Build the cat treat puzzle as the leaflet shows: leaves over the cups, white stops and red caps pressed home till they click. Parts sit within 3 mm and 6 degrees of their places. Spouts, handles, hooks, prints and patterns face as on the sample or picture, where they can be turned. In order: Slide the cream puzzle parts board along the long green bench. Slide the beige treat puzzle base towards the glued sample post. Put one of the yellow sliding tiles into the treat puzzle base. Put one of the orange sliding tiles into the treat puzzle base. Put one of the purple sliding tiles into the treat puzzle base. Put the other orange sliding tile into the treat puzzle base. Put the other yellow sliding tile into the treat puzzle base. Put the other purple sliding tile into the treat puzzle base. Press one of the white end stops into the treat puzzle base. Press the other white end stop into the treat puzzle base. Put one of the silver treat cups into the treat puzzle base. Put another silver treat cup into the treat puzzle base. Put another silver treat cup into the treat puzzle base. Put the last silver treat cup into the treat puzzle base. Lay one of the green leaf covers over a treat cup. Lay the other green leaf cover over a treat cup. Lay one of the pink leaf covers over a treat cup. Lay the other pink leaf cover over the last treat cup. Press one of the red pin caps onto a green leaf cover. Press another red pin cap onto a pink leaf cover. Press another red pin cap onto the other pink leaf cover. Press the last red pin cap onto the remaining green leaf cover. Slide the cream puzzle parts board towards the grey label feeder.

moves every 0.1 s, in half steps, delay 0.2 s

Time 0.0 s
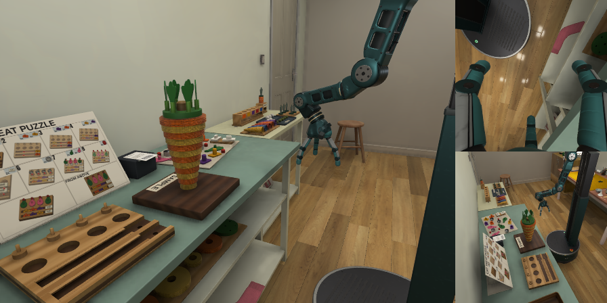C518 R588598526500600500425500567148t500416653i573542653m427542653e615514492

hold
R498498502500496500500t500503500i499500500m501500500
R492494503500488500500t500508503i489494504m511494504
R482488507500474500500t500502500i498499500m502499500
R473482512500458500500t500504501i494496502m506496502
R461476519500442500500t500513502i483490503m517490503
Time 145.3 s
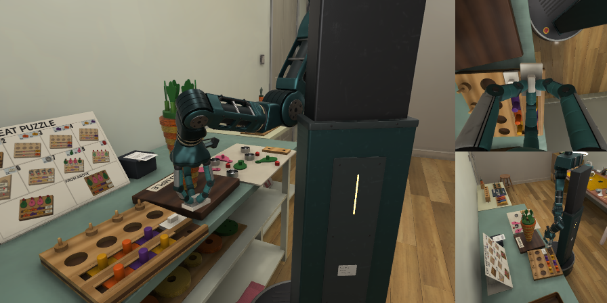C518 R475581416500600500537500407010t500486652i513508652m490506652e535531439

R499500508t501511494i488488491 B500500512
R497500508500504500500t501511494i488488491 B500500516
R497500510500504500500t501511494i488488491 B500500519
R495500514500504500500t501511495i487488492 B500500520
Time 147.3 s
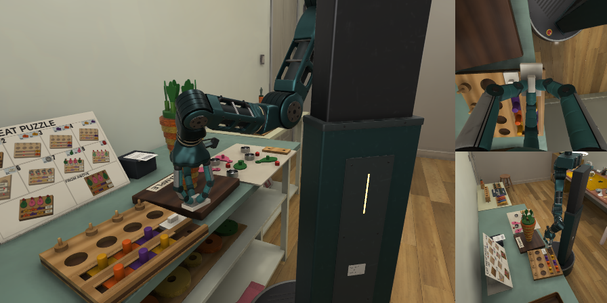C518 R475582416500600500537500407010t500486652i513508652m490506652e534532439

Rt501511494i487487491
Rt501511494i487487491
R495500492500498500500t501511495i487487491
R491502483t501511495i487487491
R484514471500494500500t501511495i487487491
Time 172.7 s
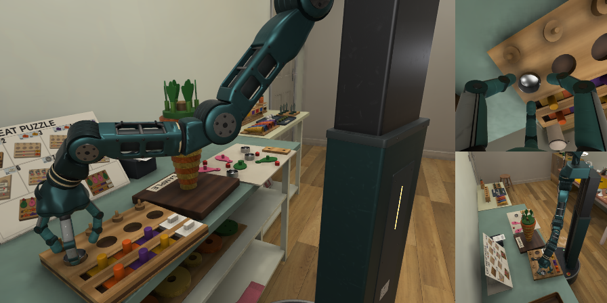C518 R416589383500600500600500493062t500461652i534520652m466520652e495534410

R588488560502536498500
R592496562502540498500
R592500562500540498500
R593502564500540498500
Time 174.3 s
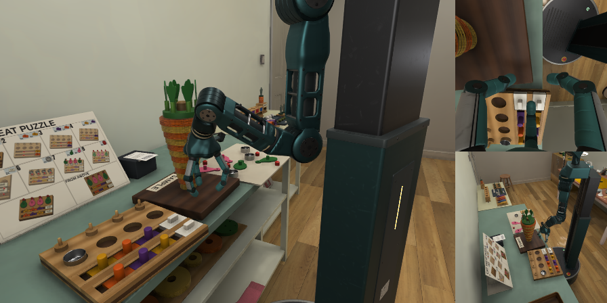C518 R485582438499600500538500408062t500461652i534520652m466520652e551554435

R549500599502538500500
R543500603502534500500
R535500608502528498500
R525502609502522498500
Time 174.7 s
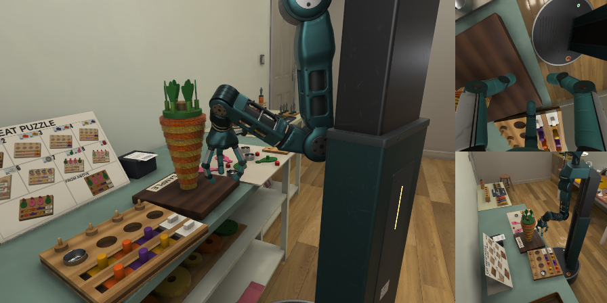C518 R496582458499600499511499401062t500461652i534520652m466520652e557553431

R516500611502516500500
R510500614502510500500
R502506614502508500500
R497514610502508500500
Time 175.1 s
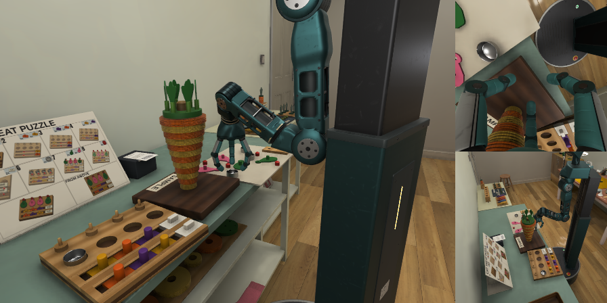C518 R502582480500600499496499400062t500461652i534520652m466520652e548554430

R494536589502506500500
R494554561504504500500
R496552530
R497538512502500500500
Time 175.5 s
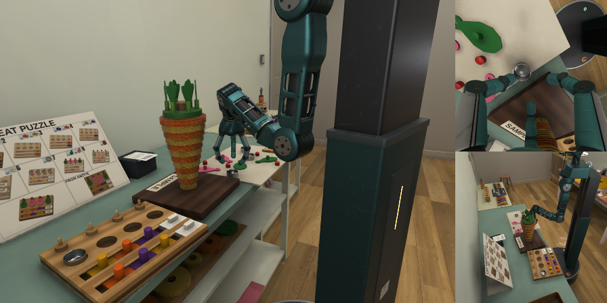C518 R502588500500600499490499400062t500461652i534520652m466520652e541554437

R498520504
R498508502
hold
hold
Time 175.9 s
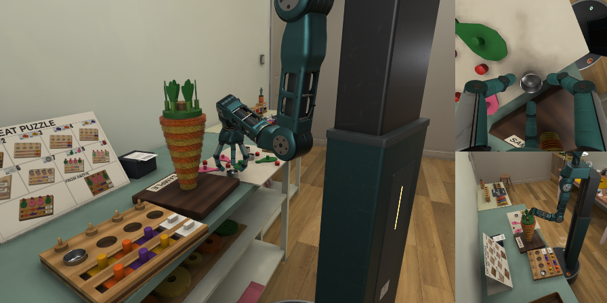C518 R501594503500600500490500401062t500461652i534520652m466520652e541554437

R498508498t500502500i498499500m502499500
R498516496t500505500i496498500m504498500
R498520496m504498500
R500518498t500504500i496498500m504498500
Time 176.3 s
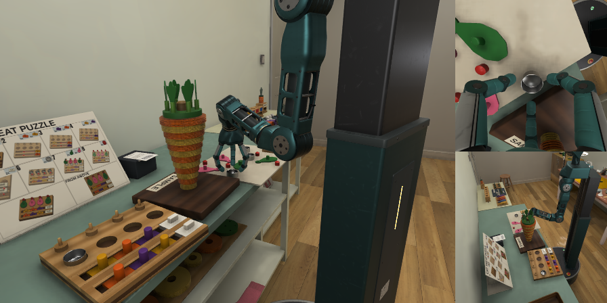C518 R501596503500600500490500401060t500462652i533519652m467519652e541554437

R500512500t500504500i496498500m504498500
R500508500t500504500i496498500m504498500
Rt500504500i496498500m504498500
Rt500504500i496498500m504498500
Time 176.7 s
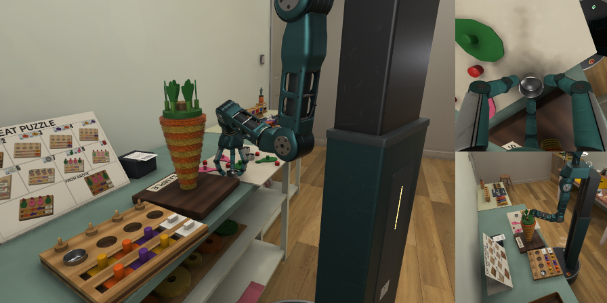C518 R501599502500600500490500401048t500468652i529517652m472516652e542554436

Rt500504500i496498500m504498500
R500498500t500504500i496498500m504498500
R500486500t500502499i497498499m503498499
R500472498t500507497i491495496m509495496
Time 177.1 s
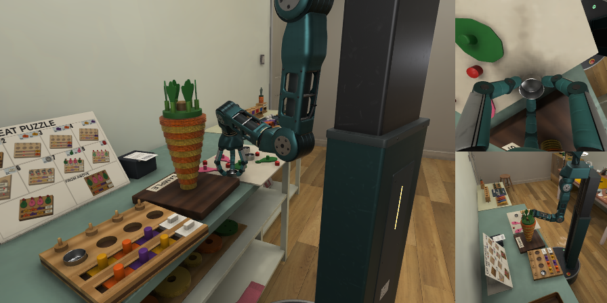C518 R501599502500600500490500401041t500472653i525515653m475514653e542554436

R501448490t500511495i485491493m515491493
R502430474500498500500t500513495i484491493m516491493
R502436444500494500500
R504458416500492500500
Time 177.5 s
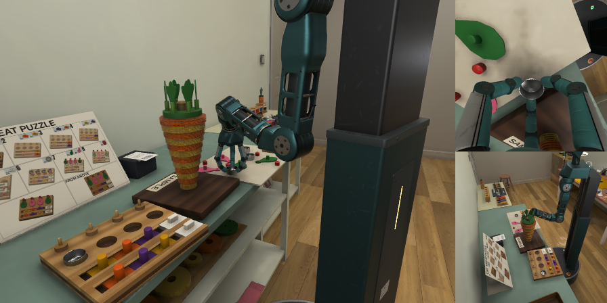C518 R501591501500600500490500401038t500473652i524514652m476514652e542554436

R503480396500492498500
R499494390498490498500
R488500389498488500500
R480502389498484500500
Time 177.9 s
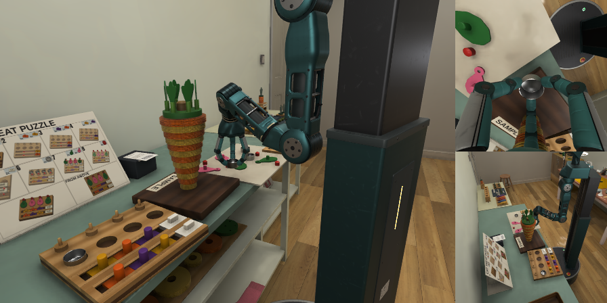C518 R501583483500600501495501400038t500474652i524514652m476514652e551554429

R473502392498478500500
R465502392498472500500
R453502397498468500500
R445502399498464500500
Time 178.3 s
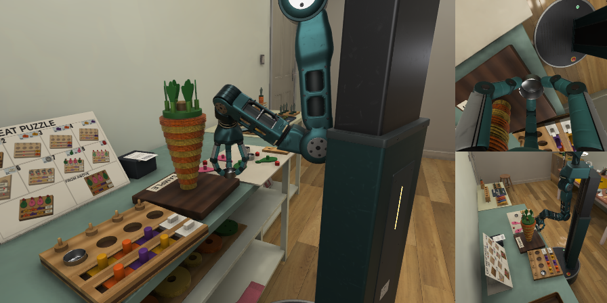C518 R497583461500600501509501400038t500474652i524514652m476514652e558553432

R435502404498462500500
R430502411498462500500
R422502415498464500500
R418500417498464500500
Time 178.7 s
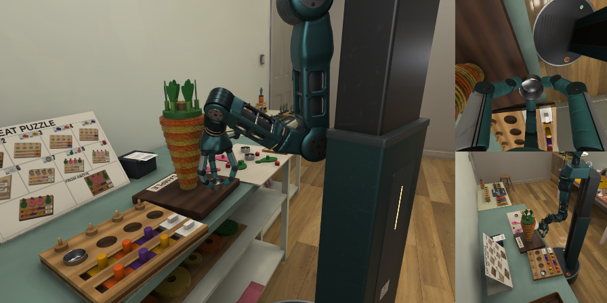C518 R486583440500600501533501406038t500474652i524514652m476514652e549554435

R415500424498466500500
R411500428498468500500
R409500432498470500500
R407500434498470502500
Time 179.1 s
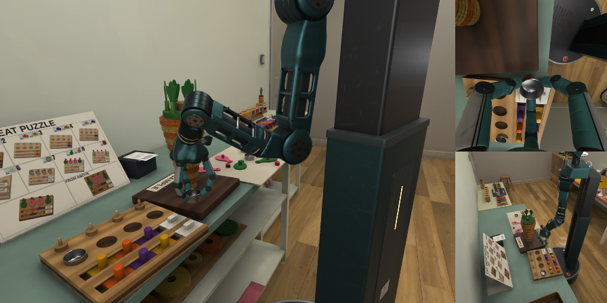C518 R469584424500600501556500417038t500474652i524514652m476514652e533553429

R406500440498470502500
R404500442498470502500
R404498444498472500500
R404500446500472502500
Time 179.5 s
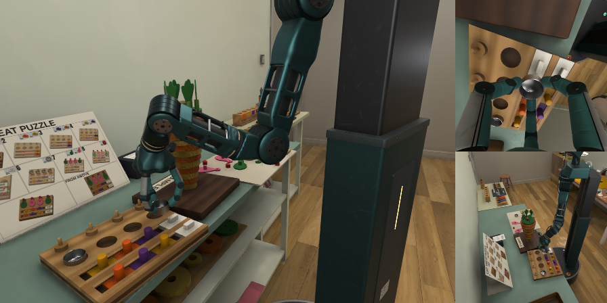C518 R449584411501600500572500431038t500474652i524514652m476514652e517549422

R411506452500476502500
R423514459498478502500
R450520475498486502500
R475524490
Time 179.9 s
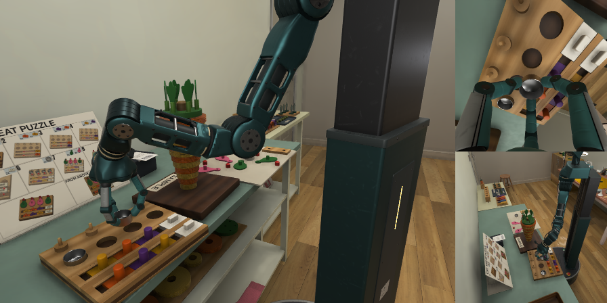C518 R430585400501600501584500446038t500474652i524514652m476514652e502541415

R494518498500498502500
hold
hold
hold
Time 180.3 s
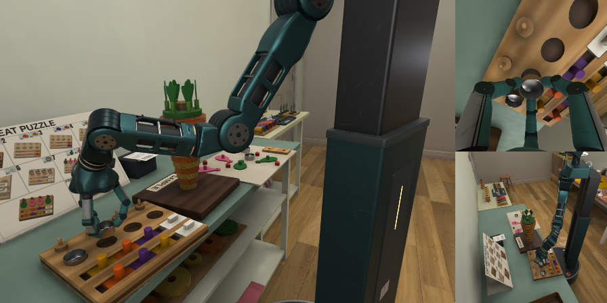C518 R425588397500600500587500450038t500474652i524514652m476514652e501539414

R498512502496502506500
R496522504495502512500
R500524504495500516500
R504518502497500514500
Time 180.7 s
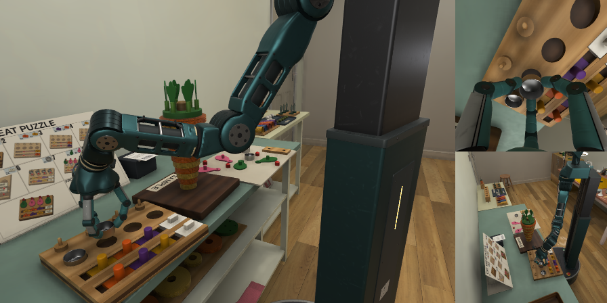C518 R425590397497600499586502450038t500474652i524514652m476514652e503541416

R506516502
R504512502500500500500
R502510500503500492500
R498508498505500486500
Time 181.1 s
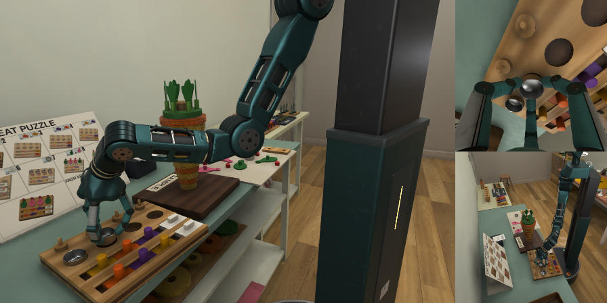C518 R425594398490599497586507450038t500474652i524514652m476514652e507543417

R494506496505500486500
R494502496503500490500
R496500500502500494500
R498500504
